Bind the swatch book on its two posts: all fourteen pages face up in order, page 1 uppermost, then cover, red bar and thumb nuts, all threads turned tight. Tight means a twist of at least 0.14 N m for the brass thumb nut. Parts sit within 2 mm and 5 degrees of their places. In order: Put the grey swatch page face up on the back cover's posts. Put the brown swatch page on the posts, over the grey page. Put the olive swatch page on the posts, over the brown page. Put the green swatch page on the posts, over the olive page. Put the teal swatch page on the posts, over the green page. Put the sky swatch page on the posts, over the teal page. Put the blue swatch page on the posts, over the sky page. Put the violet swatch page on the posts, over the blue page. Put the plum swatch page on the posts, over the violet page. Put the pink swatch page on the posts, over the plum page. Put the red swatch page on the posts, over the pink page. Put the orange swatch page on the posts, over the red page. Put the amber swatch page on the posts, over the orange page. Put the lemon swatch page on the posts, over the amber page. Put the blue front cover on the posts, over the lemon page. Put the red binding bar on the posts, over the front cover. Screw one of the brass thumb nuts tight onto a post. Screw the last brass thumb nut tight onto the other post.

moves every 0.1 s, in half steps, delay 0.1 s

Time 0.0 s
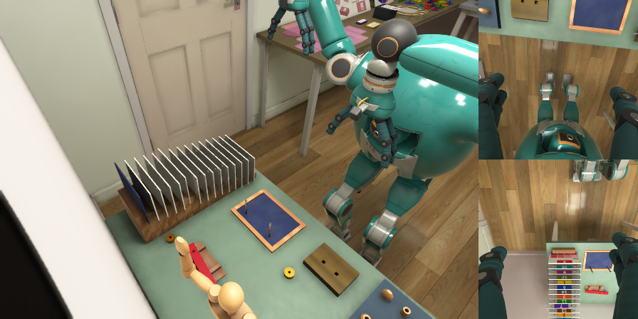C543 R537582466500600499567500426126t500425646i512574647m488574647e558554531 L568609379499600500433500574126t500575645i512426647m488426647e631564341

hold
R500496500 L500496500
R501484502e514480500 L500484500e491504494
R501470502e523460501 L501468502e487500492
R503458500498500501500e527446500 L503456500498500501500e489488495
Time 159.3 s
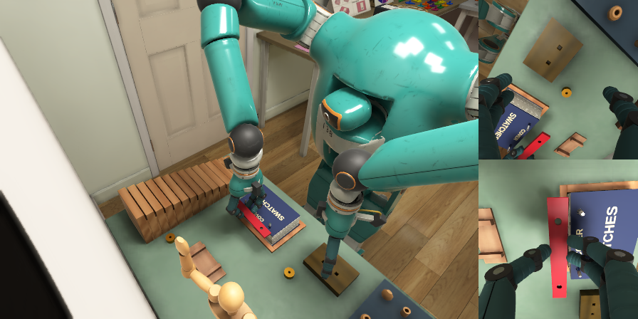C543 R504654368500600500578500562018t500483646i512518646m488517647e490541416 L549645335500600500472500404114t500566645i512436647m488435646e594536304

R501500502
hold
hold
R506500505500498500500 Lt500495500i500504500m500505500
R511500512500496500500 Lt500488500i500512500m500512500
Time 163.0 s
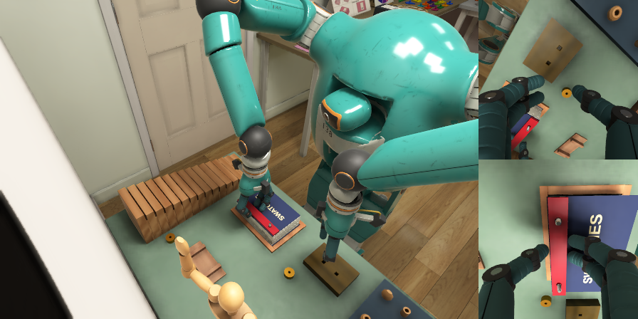C543 R509660373500600499576501565025t500479646i512521646m488520647e490543416 L549645335500600500472500404034t500526645i512475647m488475646e594536304

R493468497500482500500i500502500m500504500 L497500500500498500500
R484472494500458500500t500499500m500501500 L487502499500488500500
R473482493500436500500i500499500 L472506498500474500500
R464492491500418500500 L452514498500456500500
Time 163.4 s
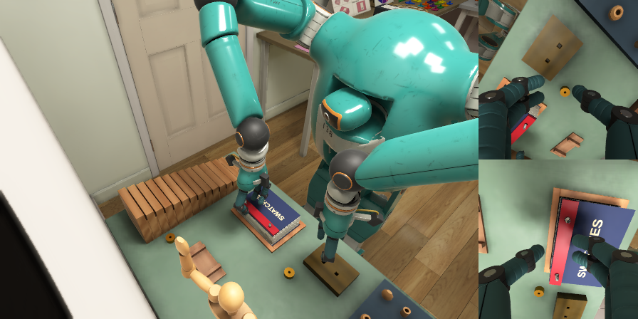C543 R506654372500600499559501581034t500474645i512525646m488525647e488541420 L547645335500600500478500402034t500526645i512475647m488475646e593536304

R461496491500406500500 L438524495500442500500
R460498489501402502500 L443540496500446500500
R460496489501402502500 L457552499500458500500
R460496489500400500500e484522516 L469558498498470501500
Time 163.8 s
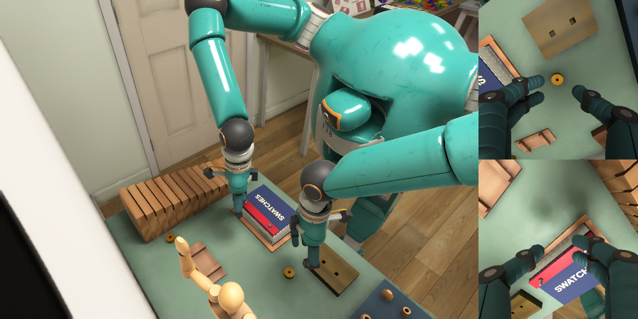C543 R497652370500600500485500599034t500474645i512525646m488525647e481548426 L534653334501600500520500402034t500526645i512475647m488475646e581544308

R457498489500400500500e486522512 L476554497498478501500
R454498486500402500500e486524512 L484542499500484500500
R449500487500402500500 L490526500501490502500
R444498486500400500500 L494510499
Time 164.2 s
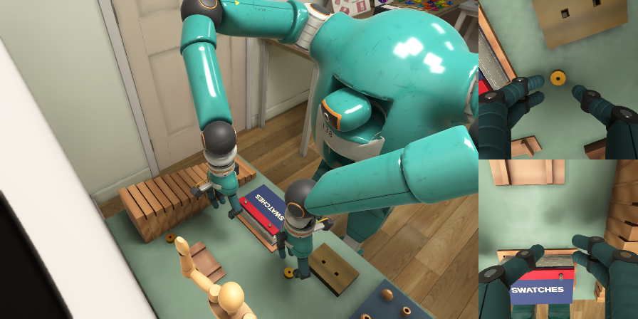C543 R487652367500600500422500563034t500474645i512525646m488525647e478554429 L530663334500600500532500405034t500526645i512475647m488475646e575550309

R442502487500402500500
R439504487500404500500
R438506485501408502500
R441514486503422500500
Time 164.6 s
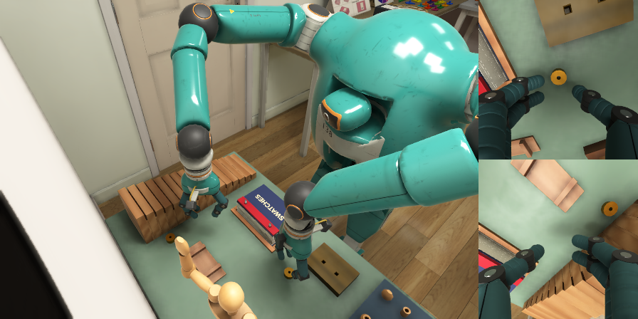C543 R473653364499600501400499496034t500474645i512525646m488525647e476561430 L530663334500600500532500405034t500526645i512475647m488475646e575551309

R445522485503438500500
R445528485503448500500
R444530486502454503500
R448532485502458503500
